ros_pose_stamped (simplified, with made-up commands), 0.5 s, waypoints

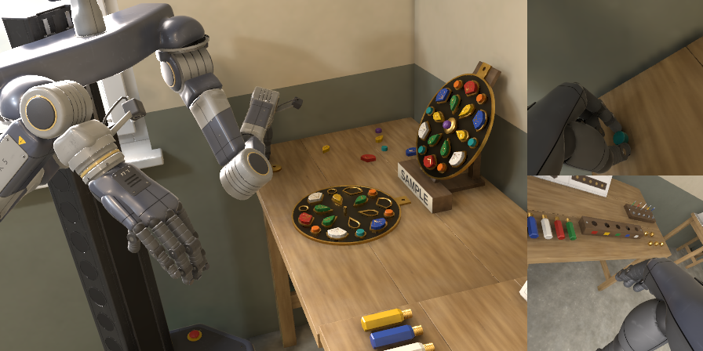R 478 -351 313, 0 0 -100, 100 0 0, 96, tips 15 -12 123, 21 106 124, 4 106 125, -13 107 122, -28 104 102. L 92 468 16, 0 0 -100, 78 -63 0, 6, tips 15 -33 125, 15 -63 126, 6 -44 74, -10 -40 66, -21 -39 60. Base. Camera 969 -790 752, -51 72 -47, 84 52 -12
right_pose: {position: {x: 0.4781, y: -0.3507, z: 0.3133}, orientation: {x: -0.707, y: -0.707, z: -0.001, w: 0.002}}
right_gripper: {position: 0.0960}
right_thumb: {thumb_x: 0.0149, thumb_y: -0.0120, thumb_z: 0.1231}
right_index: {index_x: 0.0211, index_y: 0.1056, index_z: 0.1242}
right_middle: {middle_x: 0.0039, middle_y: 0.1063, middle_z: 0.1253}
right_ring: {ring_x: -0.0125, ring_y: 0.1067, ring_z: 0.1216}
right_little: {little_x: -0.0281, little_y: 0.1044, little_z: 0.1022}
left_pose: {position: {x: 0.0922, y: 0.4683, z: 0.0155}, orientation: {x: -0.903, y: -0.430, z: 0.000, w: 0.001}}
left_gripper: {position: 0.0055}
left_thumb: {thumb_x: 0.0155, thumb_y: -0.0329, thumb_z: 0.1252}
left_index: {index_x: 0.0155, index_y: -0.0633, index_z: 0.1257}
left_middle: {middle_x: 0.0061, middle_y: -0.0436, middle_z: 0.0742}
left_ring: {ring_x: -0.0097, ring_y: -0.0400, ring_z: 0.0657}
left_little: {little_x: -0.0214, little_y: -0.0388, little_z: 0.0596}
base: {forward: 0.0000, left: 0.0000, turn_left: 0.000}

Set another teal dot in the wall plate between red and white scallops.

right_pose: {position: {x: 0.4779, y: -0.3497, z: 0.3137}, orientation: {x: -0.707, y: -0.707, z: -0.001, w: 0.001}}
left_pose: {position: {x: 0.0984, y: 0.4629, z: 0.0327}, orientation: {x: -0.903, y: -0.430, z: 0.001, w: 0.001}}
left_gripper: {position: 0.0000}
left_thumb: {thumb_x: 0.0164, thumb_y: -0.0517, thumb_z: 0.1187}
left_index: {index_x: 0.0176, index_y: -0.0462, index_z: 0.1196}
left_middle: {middle_x: 0.0061, middle_y: -0.0437, middle_z: 0.0703}
left_ring: {ring_x: -0.0097, ring_y: -0.0400, ring_z: 0.0627}
left_little: {little_x: -0.0204, little_y: -0.0388, little_z: 0.0566}
base: {forward: 0.0001, left: -0.0001, turn_left: 0.000}
